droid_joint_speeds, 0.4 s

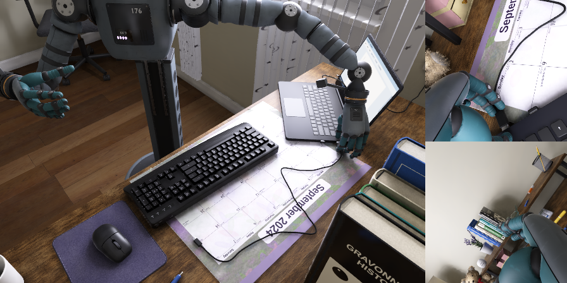R joints 20 27 0 112 -76 55 -133, 435 -68 330, -20 97 17, 98 20 2, 96, tips 15 -12 123, 21 106 124, 4 106 125, -13 107 122, -28 104 102. L joints 51 89 -91 42 151 -51 -71, 274 642 24, -16 1 -99, -99 0 16, 33, tips 15 -17 124, 22 -66 127, 3 -65 129, -13 -94 122, -28 -94 107. Torso joints 660. Camera 1006 296 725, -71 -5 -70, -6 100 -1

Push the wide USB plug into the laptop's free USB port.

[0.00, 0.00, 0.00, 0.00, 0.00, 0.00, 0.00, 0.00, 0.000, 0.000, 0.000, 0.000, 0.000, 0.000, 0.000, 0.000, 0.000, 0.000, 0.000, 0.000, 0.000, 0.000, 0.000, 0.00, 0.00, 0.00, 0.01, 0.00, 0.00, 0.00, 0.84, -0.002, 0.002, -0.002, -0.004, 0.013, -0.001, 0.001, 0.005, -0.001, 0.000, 0.000, 0.000, 0.000, 0.000, 0.000, 0.000]
